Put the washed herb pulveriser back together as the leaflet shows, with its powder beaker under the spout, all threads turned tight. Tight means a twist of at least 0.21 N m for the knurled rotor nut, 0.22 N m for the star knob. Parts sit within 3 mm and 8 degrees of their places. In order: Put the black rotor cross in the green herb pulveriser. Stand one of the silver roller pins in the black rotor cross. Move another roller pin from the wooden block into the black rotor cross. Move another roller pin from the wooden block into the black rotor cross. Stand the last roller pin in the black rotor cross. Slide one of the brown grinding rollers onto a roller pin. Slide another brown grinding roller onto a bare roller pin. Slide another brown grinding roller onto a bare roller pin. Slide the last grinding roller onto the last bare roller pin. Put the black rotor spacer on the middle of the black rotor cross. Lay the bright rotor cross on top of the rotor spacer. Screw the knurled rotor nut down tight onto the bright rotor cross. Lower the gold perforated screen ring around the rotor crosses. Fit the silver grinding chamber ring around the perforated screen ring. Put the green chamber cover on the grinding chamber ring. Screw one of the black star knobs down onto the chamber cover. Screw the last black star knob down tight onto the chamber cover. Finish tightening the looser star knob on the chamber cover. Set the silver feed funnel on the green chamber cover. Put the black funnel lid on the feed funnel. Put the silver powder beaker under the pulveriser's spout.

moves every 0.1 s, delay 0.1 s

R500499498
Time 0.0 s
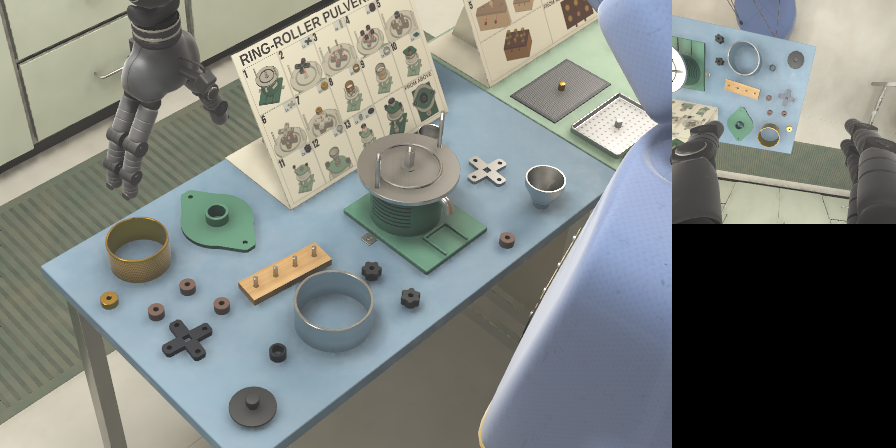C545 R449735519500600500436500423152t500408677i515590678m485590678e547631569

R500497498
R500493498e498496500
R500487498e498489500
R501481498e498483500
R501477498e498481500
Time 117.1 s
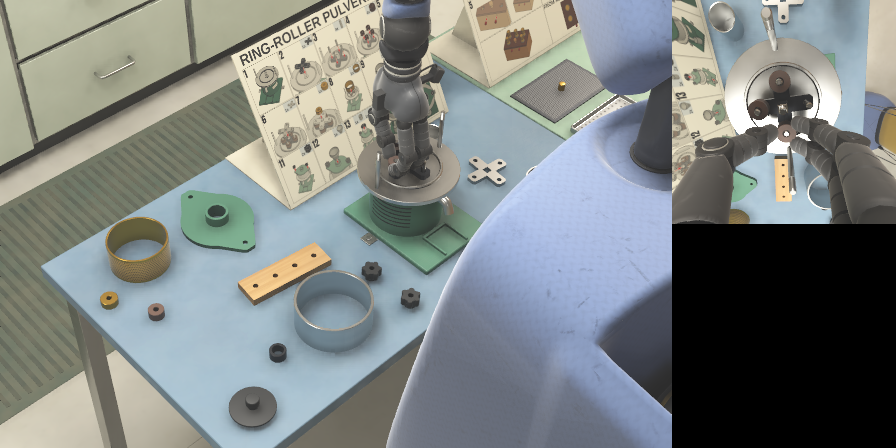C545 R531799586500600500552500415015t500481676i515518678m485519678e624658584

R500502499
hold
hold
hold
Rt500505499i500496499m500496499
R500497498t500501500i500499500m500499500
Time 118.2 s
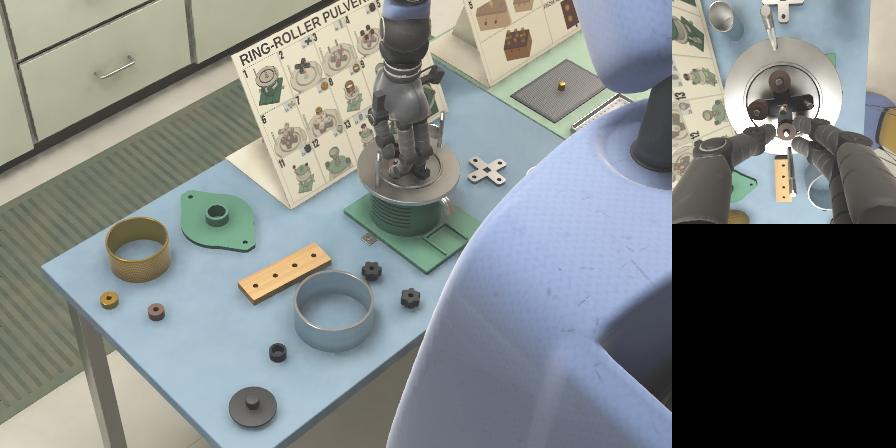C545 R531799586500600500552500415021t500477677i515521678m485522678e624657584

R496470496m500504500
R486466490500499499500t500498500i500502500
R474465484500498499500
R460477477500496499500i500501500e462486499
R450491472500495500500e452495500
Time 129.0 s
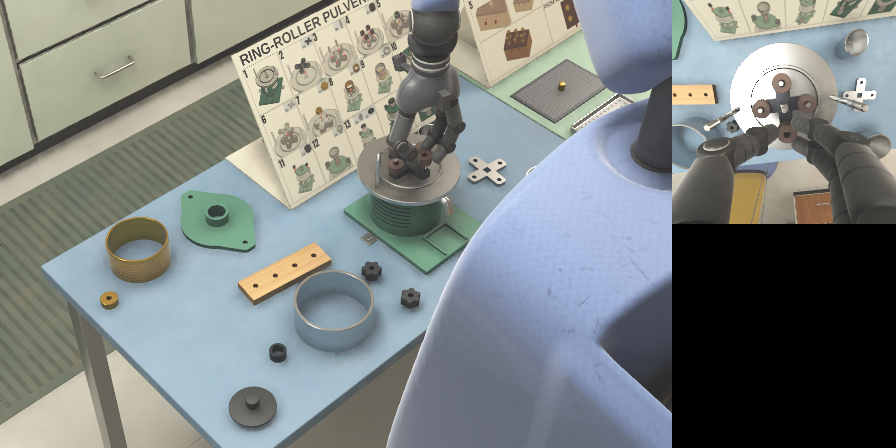C545 R542796584500600499585500553015t500482677i515518678m485521678e637659583

R500503499
R500503499
R500503499
R500502498
R500502498
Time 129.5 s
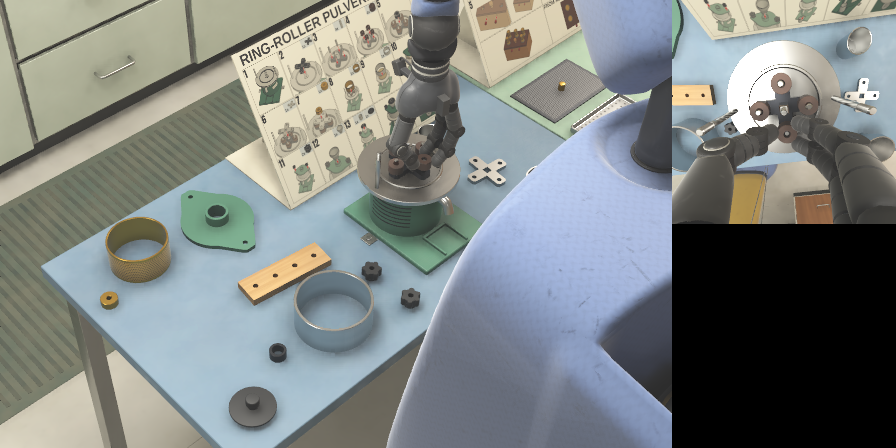C545 R542798584500600499585500553015t500482677i515518678m485521678e636660583

R500503498
R500504499
R500503499
R500501498
hold
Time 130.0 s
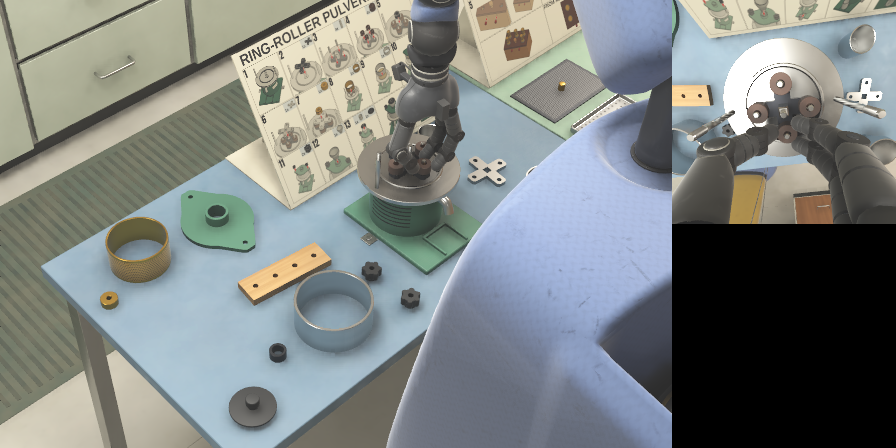C545 R542800585500600500585500553015t500482677i515518678m485521678e636662583

hold
Rt500506498i500495498m500492497
Rt500505499i500496499m500494498
Rt500502499i500499499m500498499
R499498499t500500499i500501500m500501500
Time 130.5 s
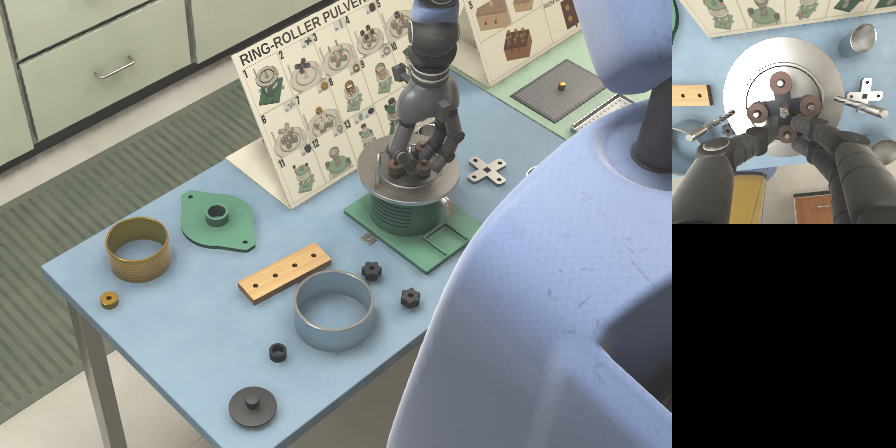C545 R542801584500600500585500553016t500481677i515518678m485521678e636662583

R499497499t500499499i500502500m500502500
R500496498t500497500i500503500m500503500
R500492498t500496500i500505500m500504500
R499488498t500490500i500509500m500509500
R497481495500501500500t500492500i500507500m500505500
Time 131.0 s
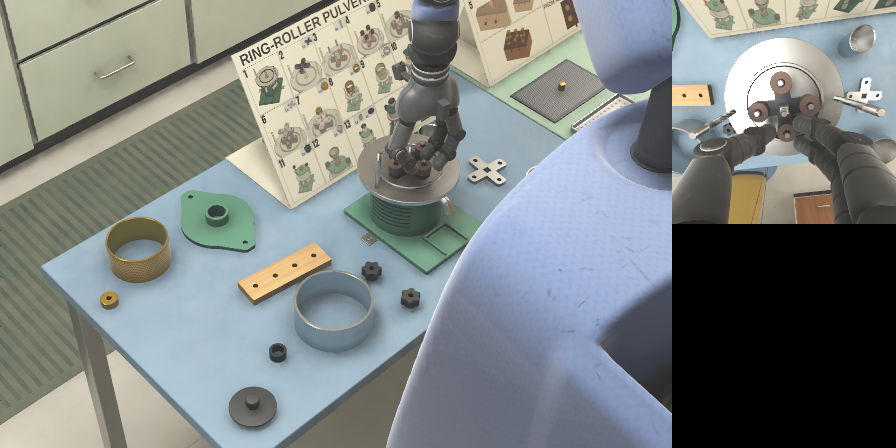C545 R542799584500600500585500553022t500478677i515522678m485524679e636661583

R493475490500502500500
R483472480500507500500m500499499e490487500
R475475468500513500500e480489502
R468481461500516500500e470493503
R464488456500517500500
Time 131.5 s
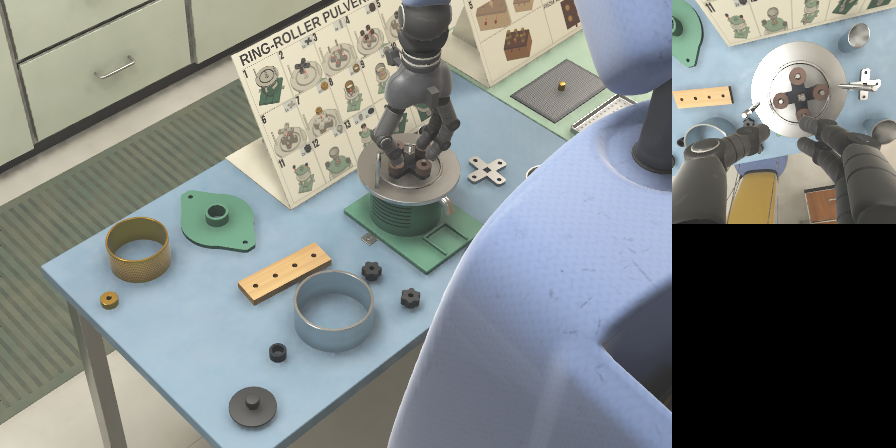C545 R536787576500600500590500543036t500470677i515528678m485529678e633655583

R464500454499518499500
R464508455499518500500
R465516456500518500500e452516502
R466519457500518500500e453517501
R466521457500518501500e454521499
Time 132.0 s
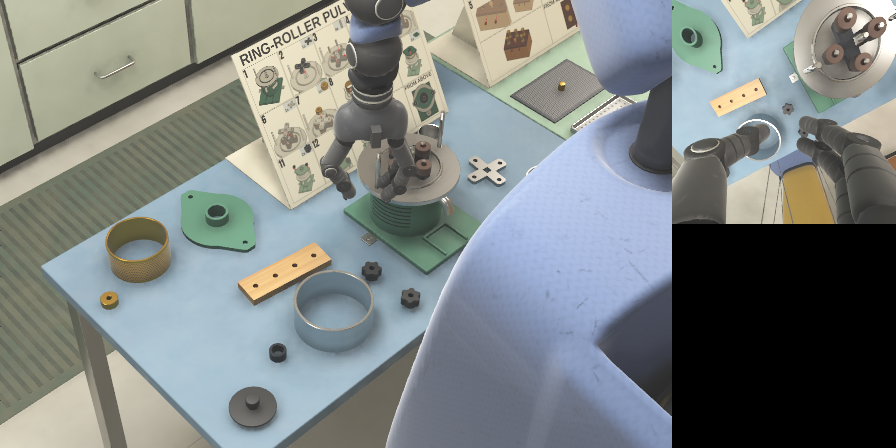C545 R518788555500600500599500514036t500470677i515528678m485528678e608658585

R466521457500518501500e454524497
R466522457500518500500e452525495
R466522457500518500500e453526493
R466522457500518501500e454527490
R467524459500517501500e454528487
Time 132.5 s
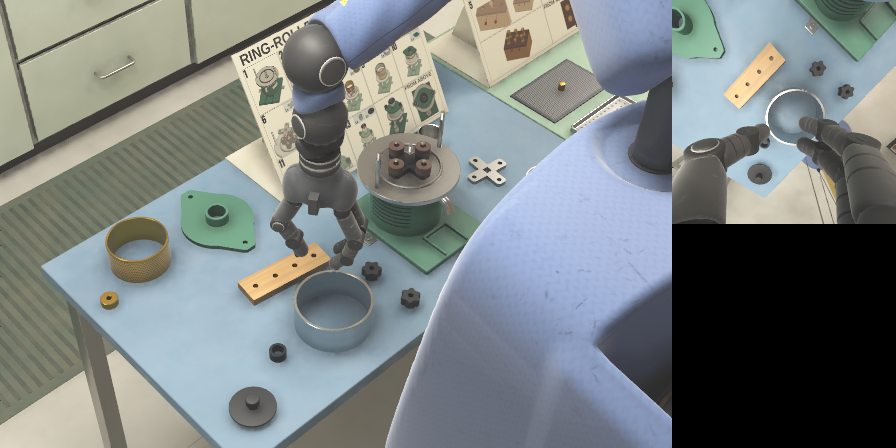C545 R499800532500600500598500479036t500470677i515528678m485528678e579670582

R471528462500515500500
R476533468500512500500
R483533478500507501500
R490532487
R496525494
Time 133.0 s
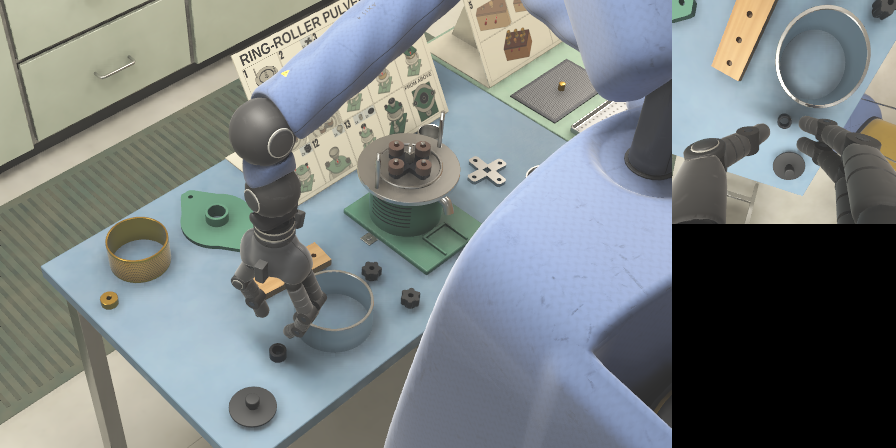C545 R484816513501600500588499453036t500470677i515528678m485528678e557686574

R499517497
R499508498
R500504498
hold
hold
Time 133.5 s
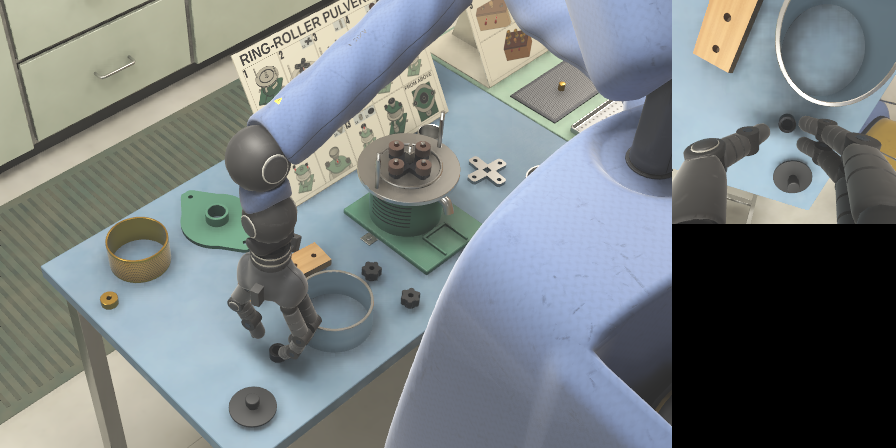C545 R482827511500600500588500453036t500470677i515528678m485528678e555693573

hold
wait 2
R500500499
R500502499
R500503499
R501503499
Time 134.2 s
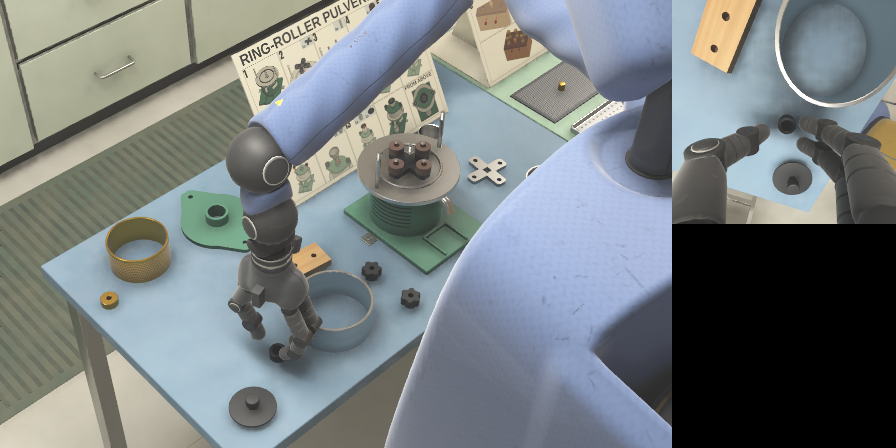C545 R482828511500600500588500453036t500470677i515528678m485528678e556694573

R501503500501500500500
R500504500
R500504499
R500504499
R500503499
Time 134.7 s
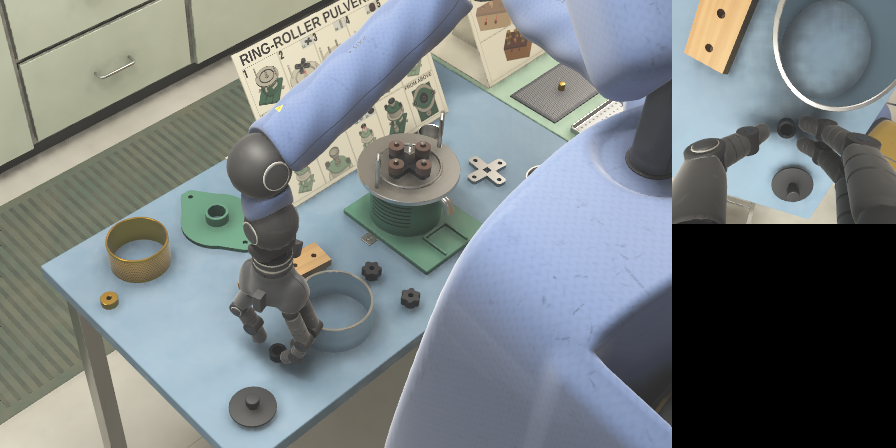C545 R482830511500600500588500453036t500470677i515528678m485528678e555696572

R500503499
R499504499
R499504498
R500502498
hold
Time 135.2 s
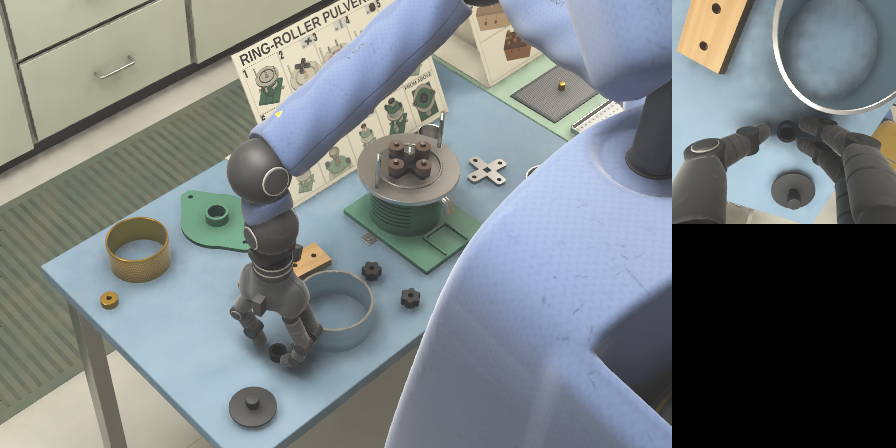C545 R482833511500600500588500453036t500470677i515528678m485528678e555698572

hold
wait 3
Rt500505500i500495500m500496500
hold
Rt500505500m500496500
Rt500505500i500495500m500496500
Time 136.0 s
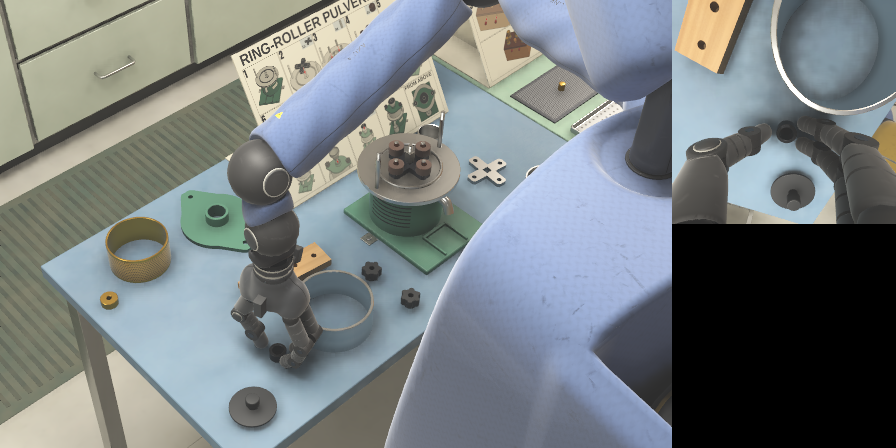C545 R482833511500600500588500453030t500473677i515525678m485526678e555698572

Rt500505500i500495500m500496500
Rt500505500m500496500
Rt500505500i500495500m500496500
Rt500500499i500495500m500501500
Rt500503499i500499500m500499500
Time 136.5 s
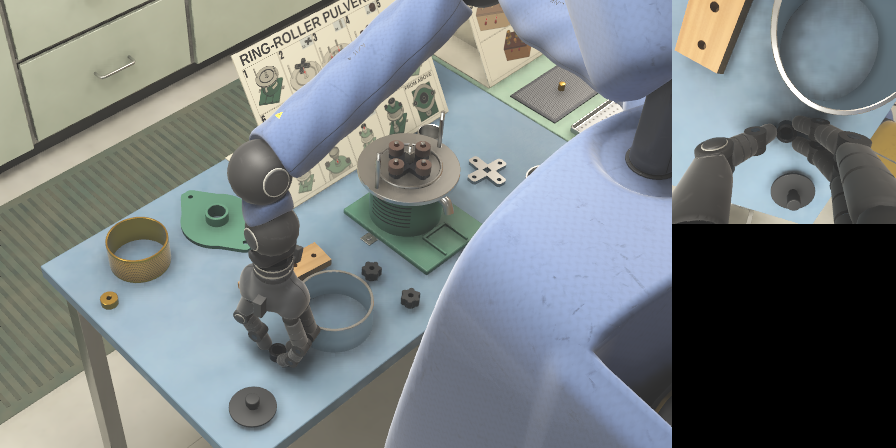C545 R482833511500600500588500453019t500479677i515520678m485522678e555698572

Rt500506498i500497499m500496499
Rt500509497i500497498m500494498
Rt500507498m500495499
Ri500495498m500495498
Rt500506498
R500497499
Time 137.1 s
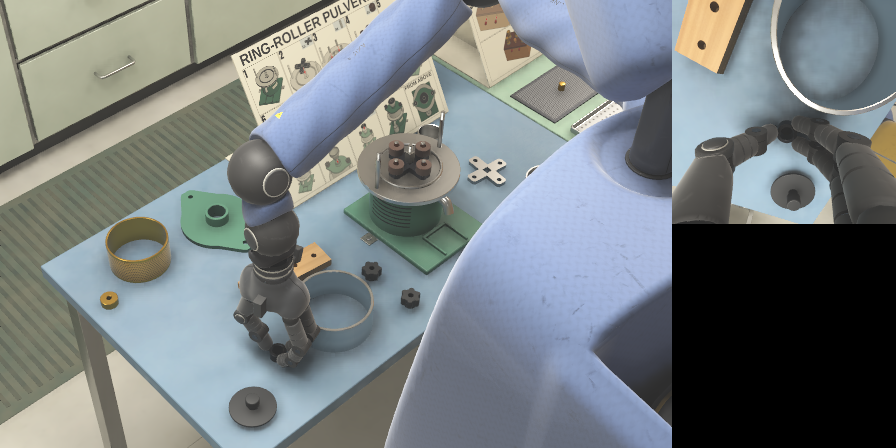C545 R482833511500600500588500453017t500480677i515519678m485522678e555698572

R500494499
R500486499
R501476500
R503465505
R507457511e514468509
